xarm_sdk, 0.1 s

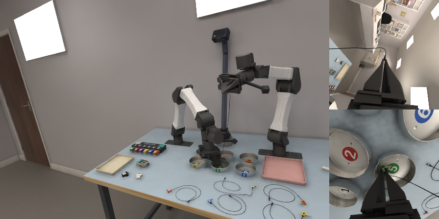R 262 34 813, 4 4 -100, 83 55 5, 7. L 424 126 1222, 85 -51 -14, 17 2 99, 4. Camera 1146 305 1361, -82 -52 -24, -50 86 -14
right.set_servo_cartesian([261.7, 33.6, 812.9, 176.9, -0.8, 123.8])
right.set_gripper_position(82)
left.set_servo_cartesian([423.9, 126.2, 1221.5, 98.0, 5.8, 59.6])
left.set_gripper_position(43)

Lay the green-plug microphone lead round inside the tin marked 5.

right.set_servo_cartesian([263.1, 34.6, 813.2, 176.5, -0.8, 123.8])
right.set_gripper_position(252)
left.set_servo_cartesian([423.9, 126.2, 1221.6, 98.1, 5.8, 59.6])
left.set_gripper_position(16)
